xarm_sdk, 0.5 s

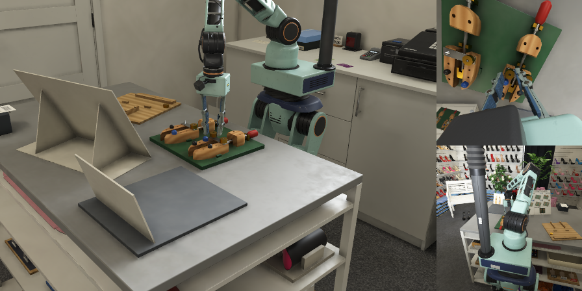R 533 154 79, 0 0 -100, -54 84 0, 32. Base. Camera 1462 1218 638, -61 -68 -40, -75 66 1
arm.set_servo_cartesian([532.7, 154.4, 79.4, -179.8, -0.1, -147.5])
arm.set_gripper_position(196)
base.move(0.0, 0.0, 0.0)

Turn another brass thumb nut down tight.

arm.set_servo_cartesian([532.7, 154.7, 79.4, -179.8, -0.1, -146.7])
arm.set_gripper_position(79)
base.move(0.0, -0.1, 0.0)
